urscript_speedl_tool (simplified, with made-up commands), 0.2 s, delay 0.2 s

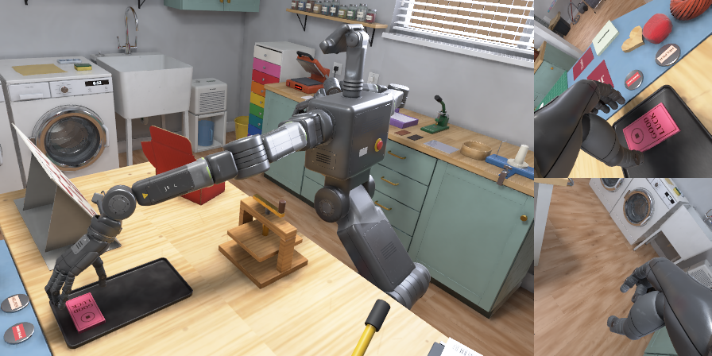R 216 603 1755, -5 100 2, -92 -5 39, 26, tips 15 19 125, 15 75 126, 6 44 74, -10 40 66, -21 39 60. L -355 663 671, 6 99 -8, 78 0 62, 77, tips 15 -1 124, 21 -93 125, 4 -93 125, -12 -93 122, -28 -95 107. Base. Camera 1522, 4 46 89, 100 -10 0

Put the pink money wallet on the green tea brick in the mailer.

right: speedl(in_tool([0.000, 0.000, 0.000, 0.00, 0.00, 0.00]), a=5)
right: rq_move(186)
right: set_thumb([0.000, 0.000, 0.000])
right: set_index([0.000, 0.000, 0.000])
right: set_middle([0.000, 0.000, 0.000])
right: set_ring([0.000, 0.000, 0.000])
right: set_little([0.000, 0.000, 0.000])
left: speedl(in_tool([0.011, 0.003, 0.126, 0.02, -0.04, 0.04]), a=5)
left: rq_move(49)
left: set_thumb([0.000, 0.000, 0.000])
left: set_index([0.000, 0.000, 0.000])
left: set_middle([0.000, 0.000, 0.000])
left: set_ring([0.000, 0.000, 0.000])
left: set_little([0.000, 0.000, 0.000])
set_base([0.000, 0.000, 0.00])
